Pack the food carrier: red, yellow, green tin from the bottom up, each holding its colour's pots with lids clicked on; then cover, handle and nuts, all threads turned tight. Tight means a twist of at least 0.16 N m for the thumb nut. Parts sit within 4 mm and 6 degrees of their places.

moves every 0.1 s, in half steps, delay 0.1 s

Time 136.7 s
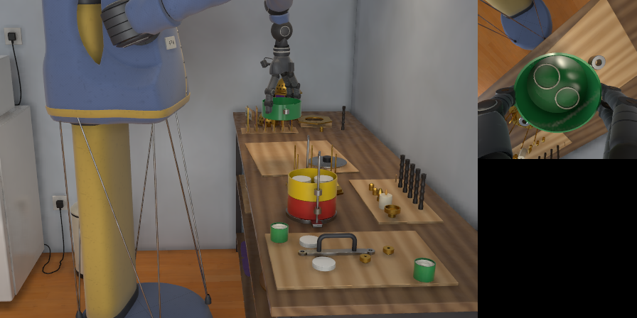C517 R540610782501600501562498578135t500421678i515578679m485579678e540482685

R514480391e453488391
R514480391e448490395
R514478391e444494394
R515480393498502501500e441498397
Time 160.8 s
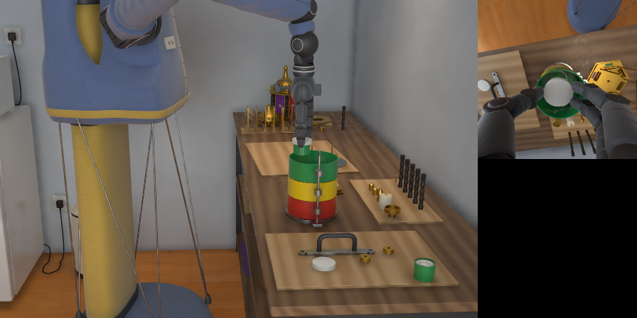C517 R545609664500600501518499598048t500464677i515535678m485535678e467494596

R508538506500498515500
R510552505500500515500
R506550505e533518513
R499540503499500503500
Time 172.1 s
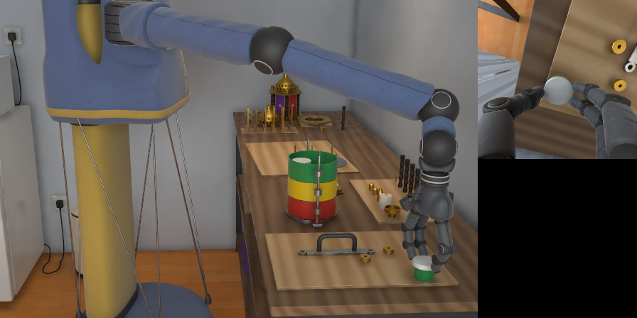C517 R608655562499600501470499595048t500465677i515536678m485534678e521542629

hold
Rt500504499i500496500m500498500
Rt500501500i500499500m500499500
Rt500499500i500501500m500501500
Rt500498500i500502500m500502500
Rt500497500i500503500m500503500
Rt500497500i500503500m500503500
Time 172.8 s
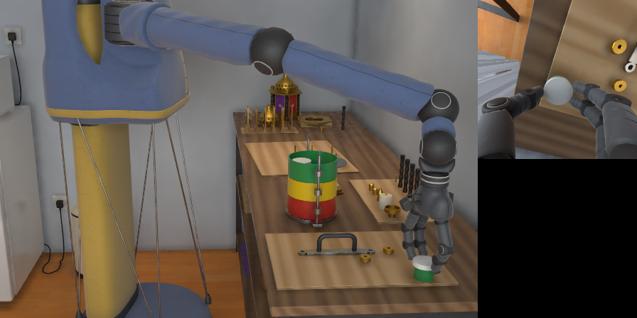C517 R608655562500600501470499595051t500463677i515537678m485535678e521543630

hold
Rt500498500i500501500m500502500
R490492507
R490482507i500499500
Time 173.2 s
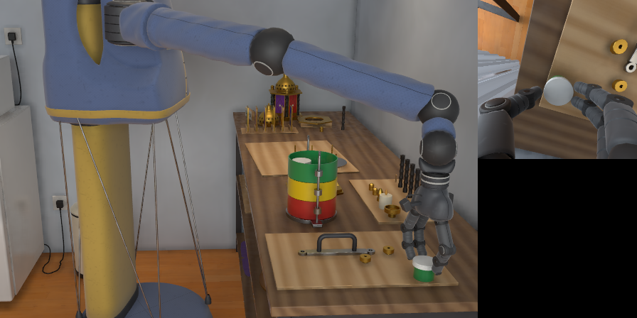C517 R608655562500600501470499595056t500460677i515540678m485538678e521543630

R487472506m500501500
R489476505
hold
hold
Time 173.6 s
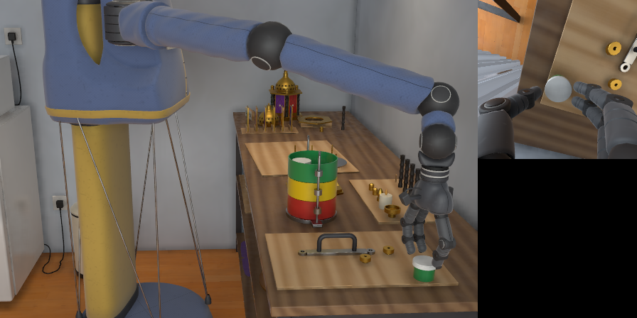C517 R608651562500600501470499595057t500460677i515539678m485539678e519539628

R492498507t500504500i500495500m500496500
Rt500512500i500488500m500488500
Rt500512500i500488500m500488500
Rt500503499i500497499m500498499
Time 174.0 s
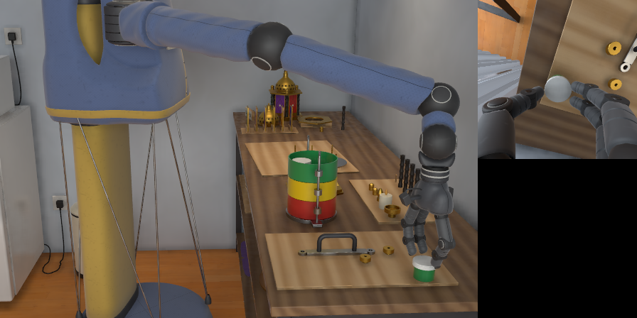C517 R608652562500600501470499595043t500467677i515532678m485532678e519539627

Rt500506498i500495499m500496499
Rt500502500i500499500m500499500
Rt500505500i500496500m500496500
Rt500506499i500495499m500495499
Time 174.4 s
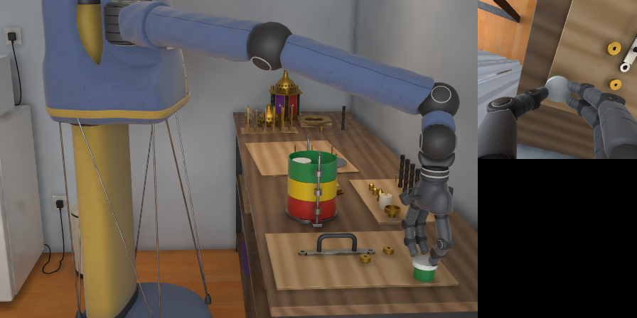C517 R608652562500600501470499595032t500473676i515527678m485527678e519539627

R492498507t500500501i500499500m500499500
R492506507t500498501m500500501
R492514507
R491520505i500502501
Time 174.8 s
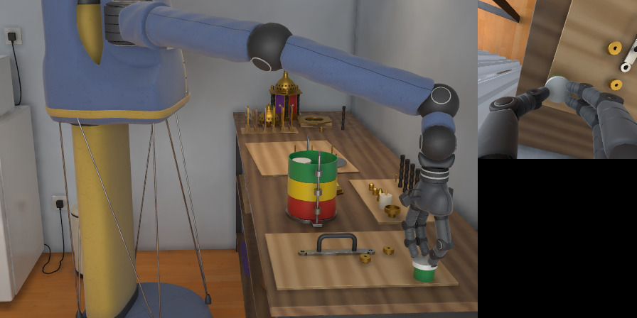C517 R608652562500600501470499595028t500474676i515524677m485525677e519540628

R491530505t500498500
R491534505
R492536502i500504502m500502502
R492538502m500503502
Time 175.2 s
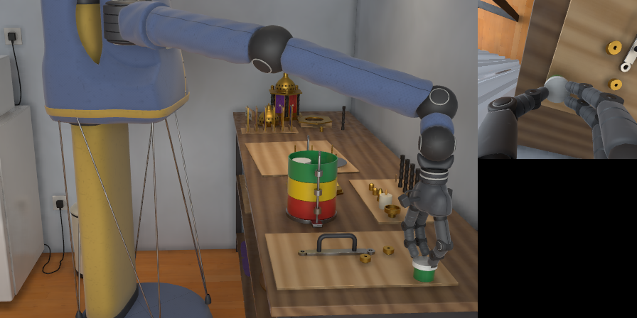C517 R608653563500600502470499595029t500473676i515523676m485524677e521542630

R492534502t500501500i500502501m500502501
R492520502t500504500i500500501m500499501
R492504502t500507498i500497500m500497500
R492492502
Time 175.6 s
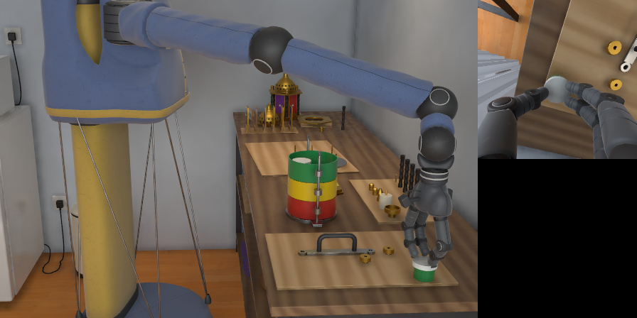C517 R608653562500600502470498595027t500475676i515524676m485524676e521542630

R493484504t500505499i500497500
R494482506t500503499
R492482509i500501500m500500501
Rt500494501i500506501m500505501
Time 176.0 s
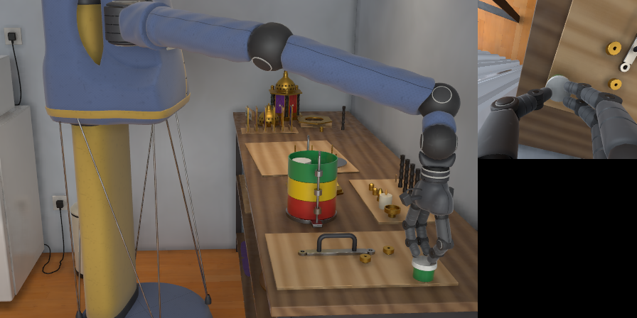C517 R608651562499600501470499595020t500479674i515521676m485521676e520539628

Rt500485502i500515502m500514502
R491500505t500479502i500519502m500519501
Rt500483501i500516501m500516501
hold
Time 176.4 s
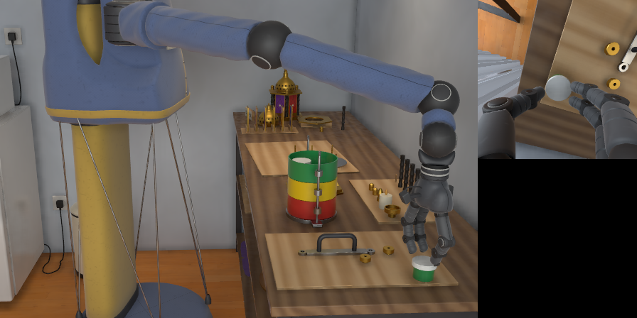C517 R608651562500600501470499595051t500462676i515536678m485536678e519538627

Rm500504500
hold
hold
R492498507
hold
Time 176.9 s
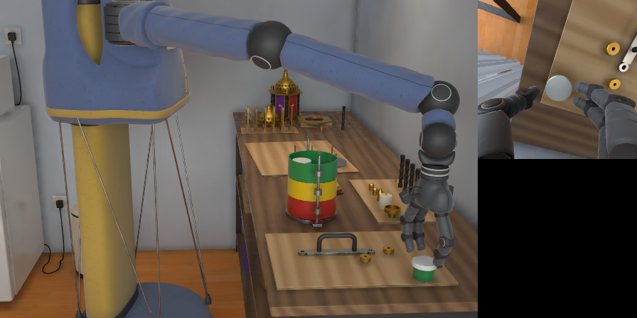C517 R608651562500600501470499595063t500456676i515542678m485542678e519538627

hold
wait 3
R488496508
R486496509
hold
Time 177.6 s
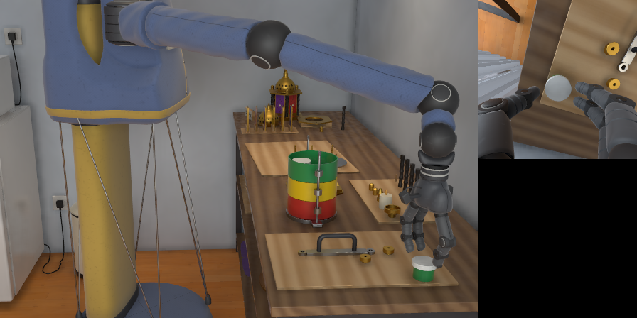C517 R607651562500600501470499595064t500456676i515542678m485542678e519538627

hold
hold
R490500509
R489504512
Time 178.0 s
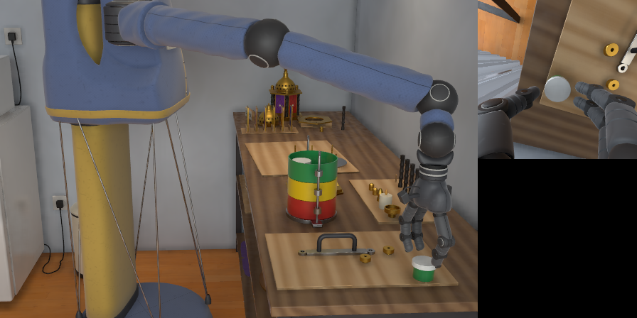C517 R607651562500600501470499595064t500456676i515542678m485542678e517537625

R488512508
R492516507
R494516506
R494510506
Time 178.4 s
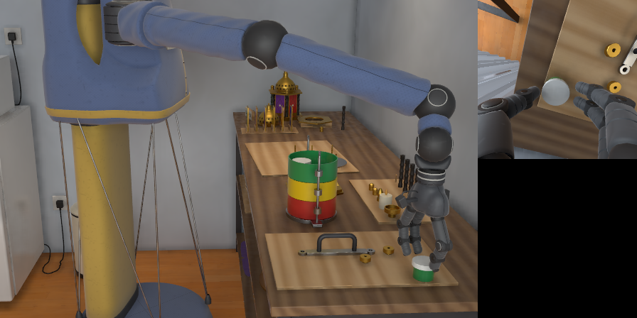C517 R606654563500600501470499595064t500456676i515542678m485542678e516538624

R493504504
hold
hold
Rt500504500i500496500m500496500
R491496505t500512500i500488500m500488500
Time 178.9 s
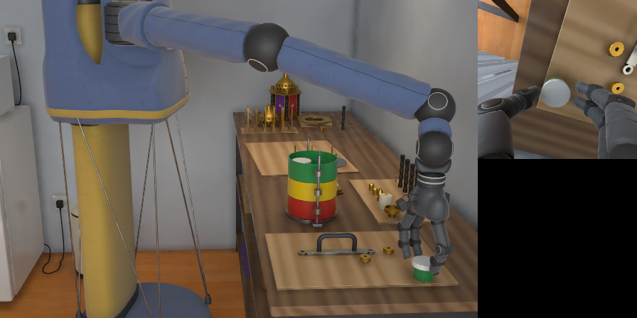C517 R607655563500600501470499595064t500456676i515542678m485542678e517540625

Ri500488500m500488500
Rt500498500i500488500m500488500
Rt500501500i500501500m500498499
Rt500506498i500501499m500498498
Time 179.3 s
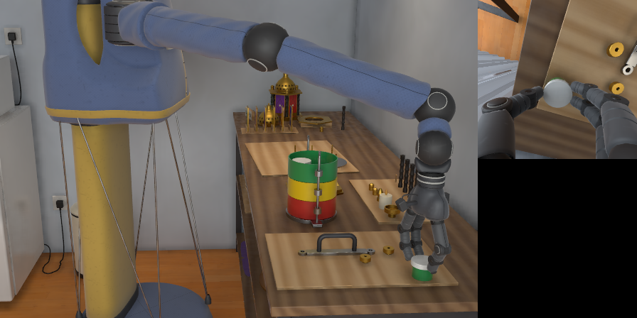C517 R606655563500600501470499595049t500462677i515533679m485535679e517539625

Rt500512498i500501499m500498499
Rt500509498i500497499m500497499
R494494506t500508499i500494499m500493499
R494480506i500493499
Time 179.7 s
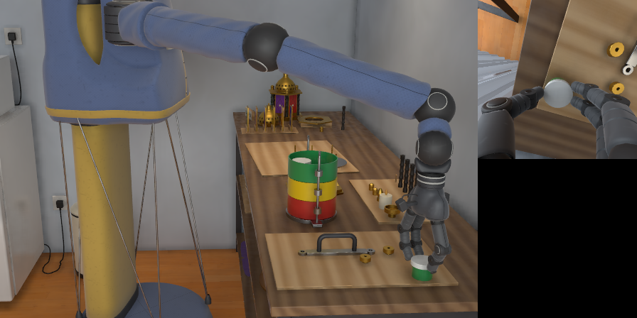C517 R606656563500600501470499595048t500464676i515534678m485536678e517539625

R490466509m500492499
R481454527m500492498
R474450546e457464455
R467448561
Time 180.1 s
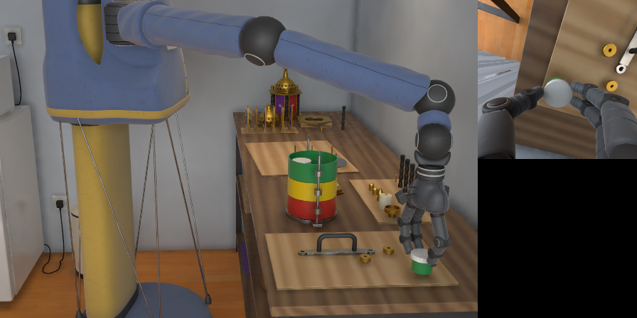C517 R605649566500600500470500595048t500464677i515533678m485535678e508530616

R465452576
R460452588
R460450594
R457448597
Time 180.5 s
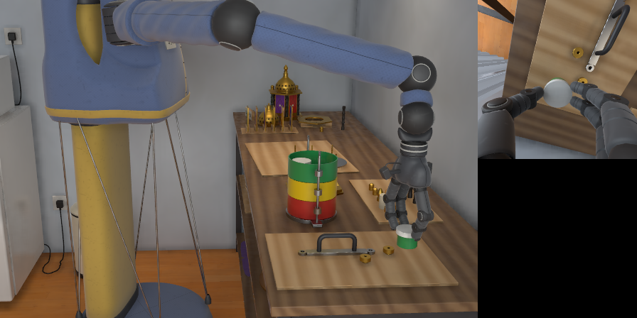C517 R599640579500600500470500595048t500464677i515533678m485535678e496523607

R458446599e457472476
R456446600e463464482
R456446602e474462489
R458448599e480454496
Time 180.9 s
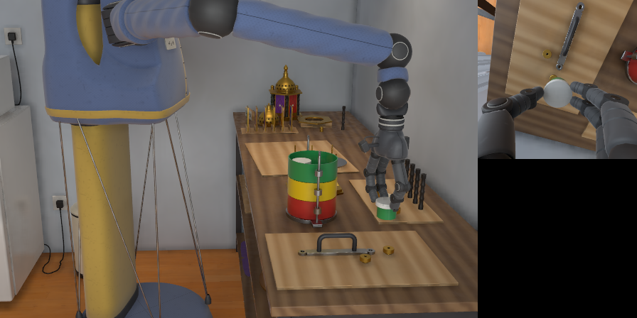C517 R590630599501600500470501595048t500464677i515533678m485535678e484515600

R458448599e480456498
R456446600e482468497
R456446600503500501500e488462502
R458448599e494452508
